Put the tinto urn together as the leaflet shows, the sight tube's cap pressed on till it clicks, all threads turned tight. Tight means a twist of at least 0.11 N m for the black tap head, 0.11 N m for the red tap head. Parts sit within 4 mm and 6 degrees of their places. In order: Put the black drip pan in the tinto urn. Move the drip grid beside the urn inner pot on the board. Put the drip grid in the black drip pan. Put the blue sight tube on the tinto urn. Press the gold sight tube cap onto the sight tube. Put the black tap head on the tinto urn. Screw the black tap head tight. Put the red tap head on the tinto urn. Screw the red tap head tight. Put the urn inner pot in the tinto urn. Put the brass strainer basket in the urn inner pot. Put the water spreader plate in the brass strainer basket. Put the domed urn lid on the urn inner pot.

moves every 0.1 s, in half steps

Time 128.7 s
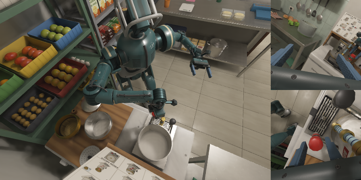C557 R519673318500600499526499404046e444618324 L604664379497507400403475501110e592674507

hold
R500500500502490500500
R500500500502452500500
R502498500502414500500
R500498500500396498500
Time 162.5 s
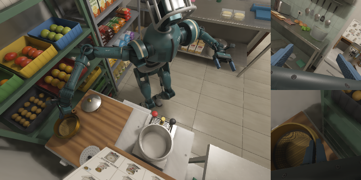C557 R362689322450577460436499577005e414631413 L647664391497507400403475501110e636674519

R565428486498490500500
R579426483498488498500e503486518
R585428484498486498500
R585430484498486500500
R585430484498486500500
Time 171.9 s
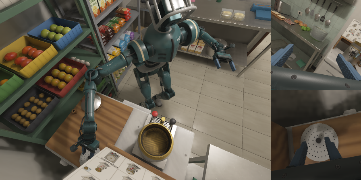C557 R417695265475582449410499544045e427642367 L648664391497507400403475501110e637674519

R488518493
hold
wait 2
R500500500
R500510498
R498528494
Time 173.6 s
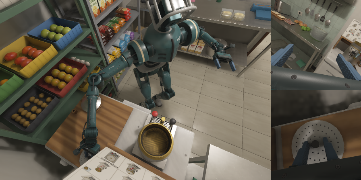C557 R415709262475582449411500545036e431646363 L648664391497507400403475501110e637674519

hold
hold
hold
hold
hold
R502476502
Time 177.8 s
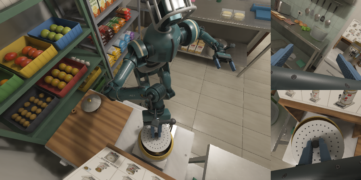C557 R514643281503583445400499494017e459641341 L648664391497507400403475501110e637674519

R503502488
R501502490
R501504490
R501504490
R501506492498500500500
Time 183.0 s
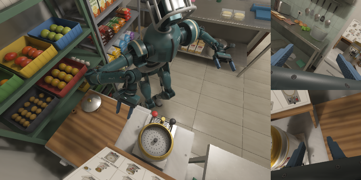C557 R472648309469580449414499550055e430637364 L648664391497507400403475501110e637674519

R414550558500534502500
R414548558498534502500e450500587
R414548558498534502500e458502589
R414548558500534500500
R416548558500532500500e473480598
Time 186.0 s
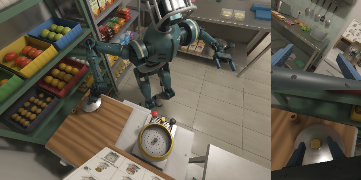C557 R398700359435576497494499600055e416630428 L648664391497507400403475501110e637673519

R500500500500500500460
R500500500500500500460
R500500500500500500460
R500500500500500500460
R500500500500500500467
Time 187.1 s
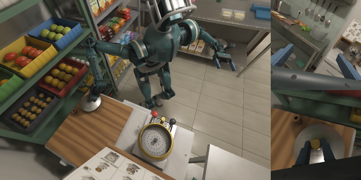C557 R399695358436576496493499600027e417629430 L647664391497507400403475501110e636673519

R550424467500478500500e502488496
R565424456500472500500e499490486
R569428455500470502500e496494476
R569428453500468502500e494500468
R569428453500468500500e492504463
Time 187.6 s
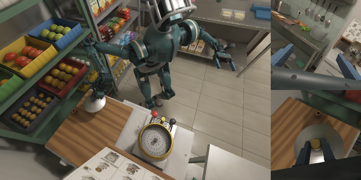C557 R417674346439576479466499594027e416627425 L648664391497507400403475501110e637673519

R571430453500470500500e491506453
R573430453500470500500e494490447
R573432451500468500500e502466446
R575436451500468500500e506460442
R578438449498468502500e510462437
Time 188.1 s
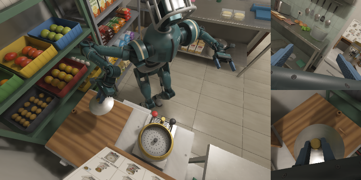C557 R437656334448577463441499581027e416623411 L648664391497507400403475501110e637673519

R580440447498468502500e512460437
R582442445500468500500e516458435
R582446445500470500500e522458435
R584448444498468500500e528456438
R586450442498468500500e529470432
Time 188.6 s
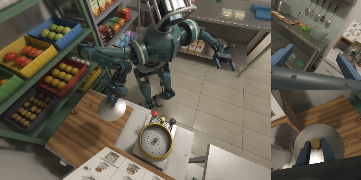C557 R459641320460576449420498560027e421612394 L648664391497507400403475501110e637673519

R586452442498468500500e531476432
R586456440498468500500e538464442
R588456440498468500500
R590456440498468500500e551444461
R594462442498468500500e553450461
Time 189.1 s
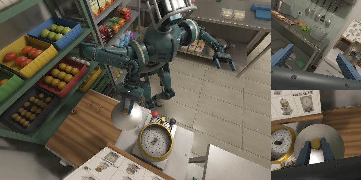C557 R482631304476577440406498535027e432601379 L648664391497507400403475501110e637673519

R594470440498466500500e557454464
R596478440498464500500e556460466
R596488442498464498500e557468464
R594504448498466498500
R583518453498468500500
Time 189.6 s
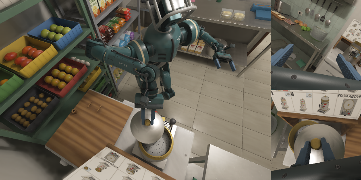C557 R504628291494577436400499508027e447592369 L648664391497507400403475501110e637673519

R564522466498474500500
R542520479498484500500
R519510491496492500500
hold
R500496500
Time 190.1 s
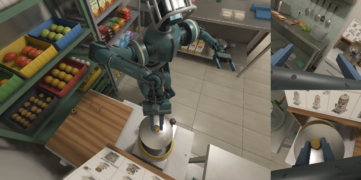C557 R514633285503576435400499494027e452592364 L648664391497507400403475501110e637673519

R500496500500500500500
hold
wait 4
R500496502
hold
R502498502
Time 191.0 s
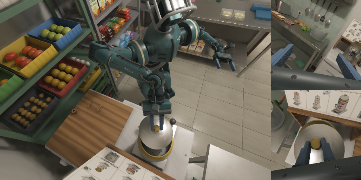C557 R514633285503576435400499494027e452592364 L648664391497507400403475501110e637673519

hold
hold
R499502482
R500504464
R503506458
R502504466
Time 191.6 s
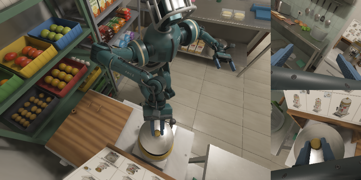C557 R515634279503576435400498494027e455592362 L648664391497507400403475501110e637673519

R501502482
R500500494
hold
hold
hold
R500502502
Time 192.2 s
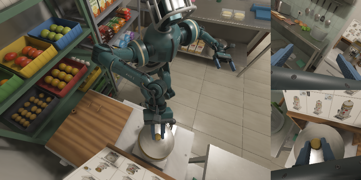C557 R515634277503576435400498494027e456592360 L648664391497507400403475501110e637673519

R500506502
R500510500
R500510500
R500512502
R500512502
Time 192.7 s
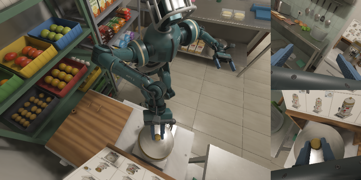C557 R515637277503576435400499494027e456593360 L648664391497507400403475501110e637673519

R500510502502500502500
R500498500500500500500
hold
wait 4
R500500500502500502527
hold
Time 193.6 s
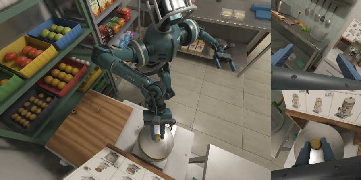C557 R515637277503576435400498494032e456593360 L648664391497507400403475501110e637673519

hold
hold
hold
hold
R500494500
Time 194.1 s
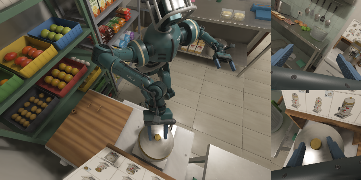C557 R515637277502576436400498494054e456593360 L648664391497507400403475501110e637673519

R500476500
R499458508500500500526
R492456536
R480464563
R472478582
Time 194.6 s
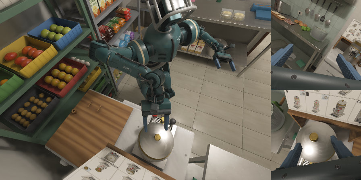C557 R513629284502576435400498494074e452591365 L648664391497507400403475501110e637673519

R470490590
R472496590
R475496580
R482496561
R487500539
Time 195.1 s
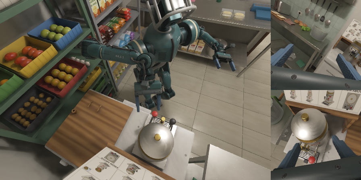C557 R506627306503576435400498494080e439595374 L648664391497507400403475501110e637673519

R495502518
hold
R500500500
hold
hold
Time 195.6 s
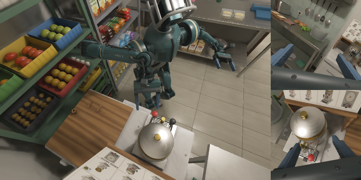C557 R506627308502577436400498494080e438596375 L648664391497507400403475501110e637673519

hold
hold
hold
hold
hold
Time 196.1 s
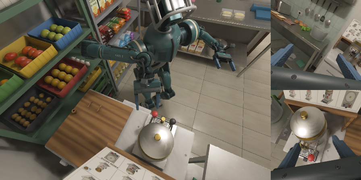C557 R506627308502577436400498494080e438596375 L648664391497507400403475501110e637673519

done
